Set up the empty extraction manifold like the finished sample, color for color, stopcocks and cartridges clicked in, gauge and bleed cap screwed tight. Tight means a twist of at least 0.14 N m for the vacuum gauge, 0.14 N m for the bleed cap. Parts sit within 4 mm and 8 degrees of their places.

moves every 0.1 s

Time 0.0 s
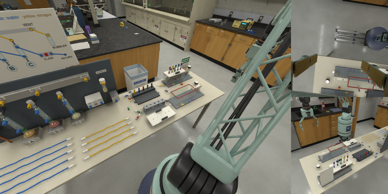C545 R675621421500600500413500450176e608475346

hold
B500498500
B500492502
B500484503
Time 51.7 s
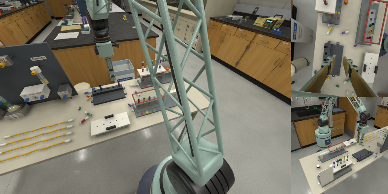C545 R436615420502600499534498406033e489463340

R440516522
R442521520
R446529519
R454534516
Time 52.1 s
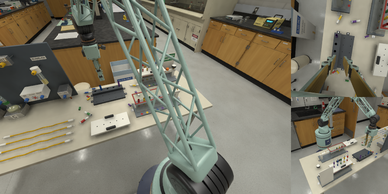C545 R414621427502600499534498406033e473476351

R468535512
R483532506
R493525503
R498518501
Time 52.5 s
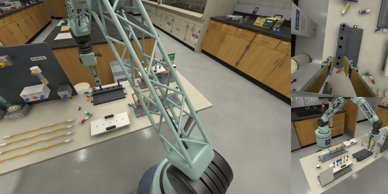C545 R403635431502600499534498406033e464486357

R500509500
hold
hold
hold
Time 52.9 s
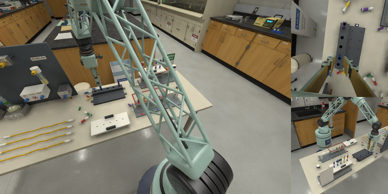C545 R402639431500600500534500406033e464486357

hold
R500504500500500500496
R500508500
R499513500
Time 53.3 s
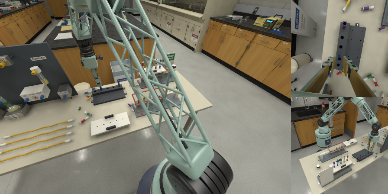C545 R403640431500600500534500406029e464487358

R500515500
R500514500
R500510500
hold
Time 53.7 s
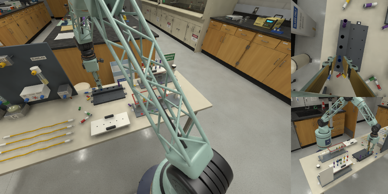C545 R402646431500600500534500406029e462489360

R500501500
hold
R500500500500500500480
hold
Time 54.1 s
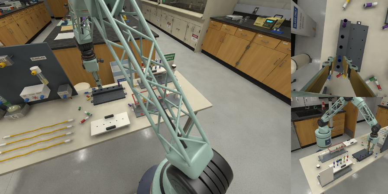C545 R402646431500600500534500406024e462489360

hold
hold
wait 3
R500500500500500500490
hold
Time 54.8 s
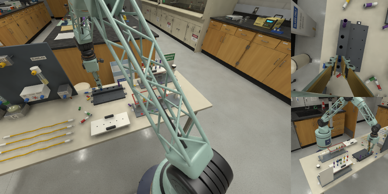C545 R402646431500600500534500406014e462489360

hold
hold
hold
R500488500
R501473499
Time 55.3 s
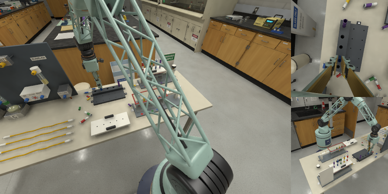C545 R403645431500600500534500406014e463488359

R505458498
R512452497
R527453493
R541458488
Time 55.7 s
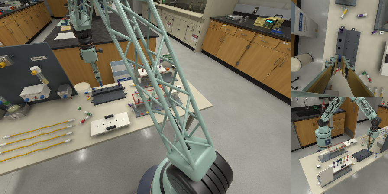C545 R408625430499600501534501406014e472477351

R550467485
R554472484
R556478484
R557480483
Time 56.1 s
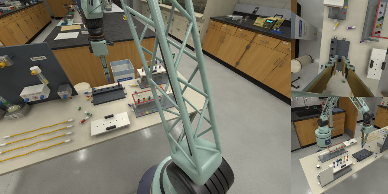C545 R431612423498600501534502406014e489463341

R558483482
R559486483
R560489483
R560490482
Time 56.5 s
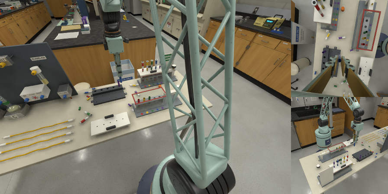C545 R453606417498600501534502406014e505453330

R560492482
R560495482
R561498482
R561500482
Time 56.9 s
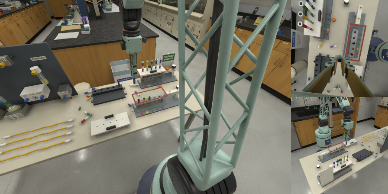C545 R479603409497600501534502406014e519447320

R561505483
R559510483
R555520484
R548529486
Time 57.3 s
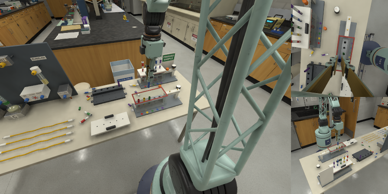C545 R505606402497600501534502406014e529444315

R531536491
R514536495
R504530499
R501522500
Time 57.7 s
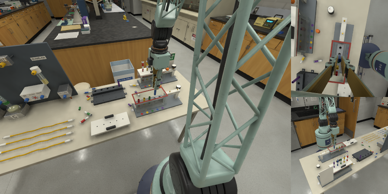C545 R516620398499600499534500406014e530447323

R500514500
R500510500
hold
hold
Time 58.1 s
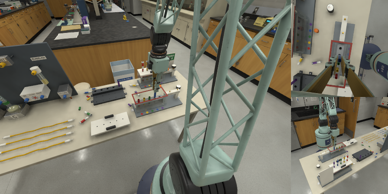C545 R517626398500600500534500406014e529448327

hold
hold
R499505500
R499509500
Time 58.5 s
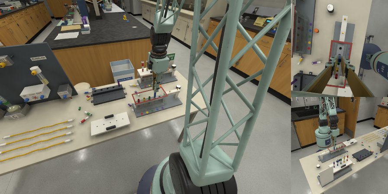C545 R516627398500600500534500406014e528449328

R500514500
R500517500
R500522500
R500522500
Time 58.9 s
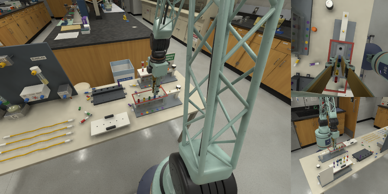C545 R516635398500600499534499406014e527452334

R500520500
R500517500
R500512500
R500508500
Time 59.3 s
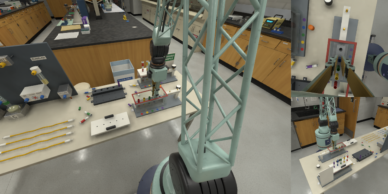C545 R516642398500600500534500406014e526455341

R500504500
hold
hold
R500500500500500500511
hold
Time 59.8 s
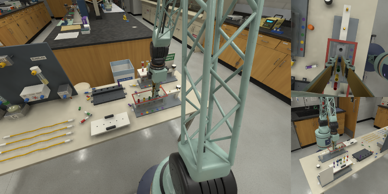C545 R516643398500600500534500406014e526455342

hold
hold
hold
hold
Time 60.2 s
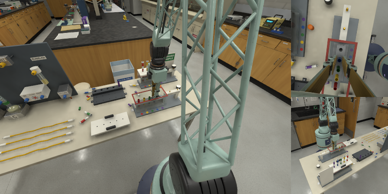C545 R516643398500600500534500406025e526455342

hold
hold
hold
R500488500
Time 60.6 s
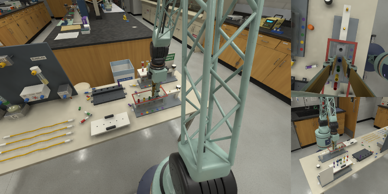C545 R516643398500600500534500406025e526455342

R499474500
R496459502
R490454507500500500509
R476457514
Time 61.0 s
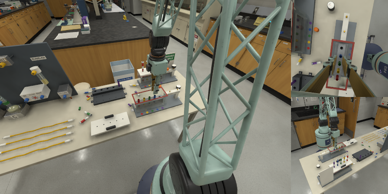C545 R514627400500600501534501406026e527449328

R462465523
R454476528
R450483530
R448491532
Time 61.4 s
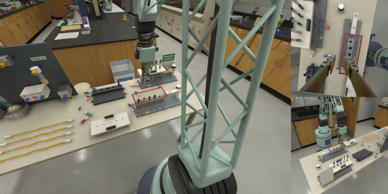C545 R496615411501600500534500406034e520450328

R447496532
R447500532
R447504532
R447508533
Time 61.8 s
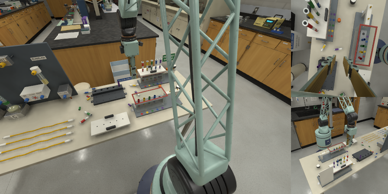C545 R476614423502600499534499406034e508457339

R447512532
R449516531
R451521530
R455530527
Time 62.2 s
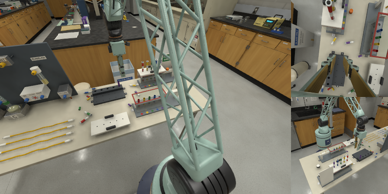C545 R451620438502600498534498406034e494468353

R462536523
R475535515
R488531508
R496523502
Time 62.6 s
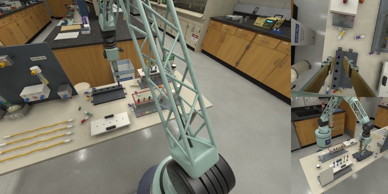C545 R439634445502600499534498406034e485479363

R499517501
R500509499
R500503500
hold
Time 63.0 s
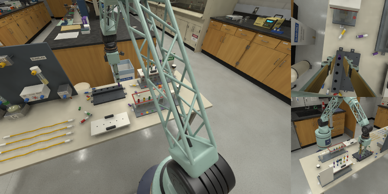C545 R439639445500600500534500406034e484480364

hold
hold
hold
R500504500500501500495
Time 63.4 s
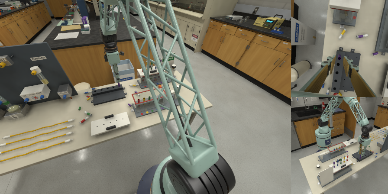C545 R439638445500600500534500406034e485480364

R500509500
R500513501
R500514500
R500513500
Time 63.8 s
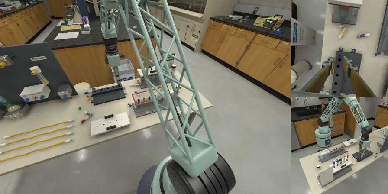C545 R439644445500600500533500406029e483483366

R500510500
R500505500
hold
hold
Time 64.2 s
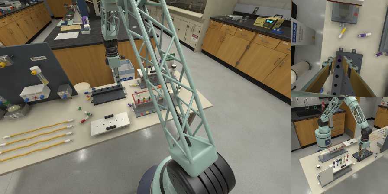C545 R439646445500600500533500406029e483484367

R500500500500500500480
hold
hold
hold
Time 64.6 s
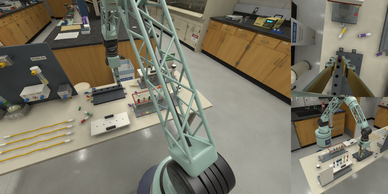C545 R439646445500600500533500406014e483484367

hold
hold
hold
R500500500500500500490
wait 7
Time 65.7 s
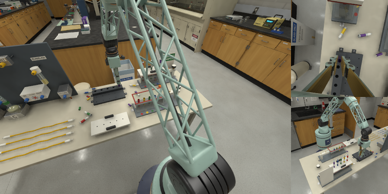C545 R439646445500600500533500406014e483484367

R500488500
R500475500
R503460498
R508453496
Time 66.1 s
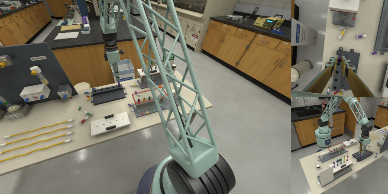C545 R440636444500600501533501406016e486479363

R521451490
R533456484
R542464479
R546470477
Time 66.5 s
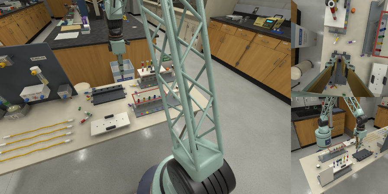C545 R455615437498600502533502406014e497465350

R550475476
R552478475
R553482474
R553486474
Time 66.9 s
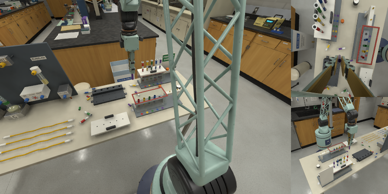C545 R477606426498600502533502406014e512455336

R554489473
R554491473
R554494473
R555498474
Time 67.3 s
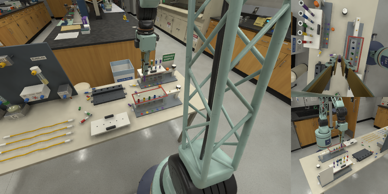C545 R500603415498600501533502406014e524448324

R555504473
R553511474
R548523476499500497500
R540532480
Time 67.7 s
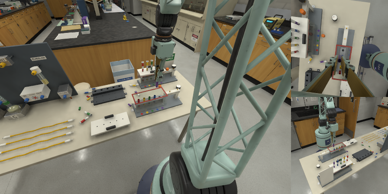C545 R522610404498600501534502406014e533445317

R524537488
R509535495
R501528499
R500520500
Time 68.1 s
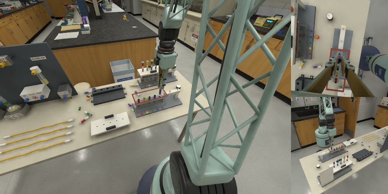C545 R526623402500600500533500406014e533448326

R500513500
R501509500
R501504500
hold
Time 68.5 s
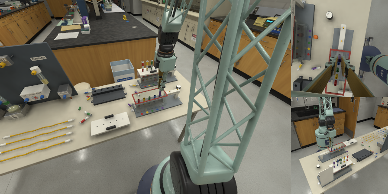C545 R526626402500600500534500406014e533449329

R500500500
hold
R500501500
R500504500
R500508500
R500514500
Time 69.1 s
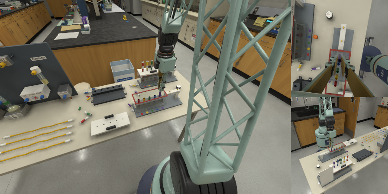C545 R526628402500600500534500406014e533450330

R500518500
R500521500
R500522499
R500521500
